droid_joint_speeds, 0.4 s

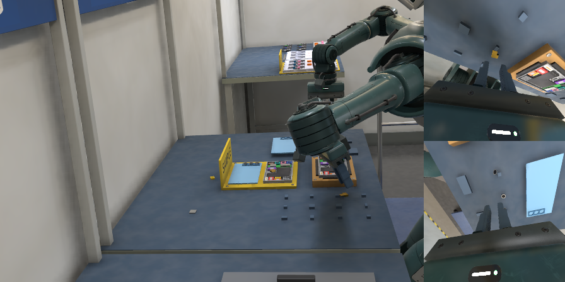R joints 105 49 -110 121 94 -77 -40, 379 -180 97, 0 0 -100, 94 34 0, 16. L joints 70 69 -91 141 -88 74 -70, 214 177 41, -29 -26 -92, 65 -76 1, 25. Torso joints 343. Base. Camera -207 1544 592, 49 -83 -29, -87 -48 -9

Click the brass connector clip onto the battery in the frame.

[0.00, 0.00, 0.00, 0.00, 0.00, 0.00, 0.00, 0.85, -0.05, 0.02, -0.03, -0.02, -0.04, -0.04, -0.03, 0.77, 0.000, 0.000, 0.000, 0.000]
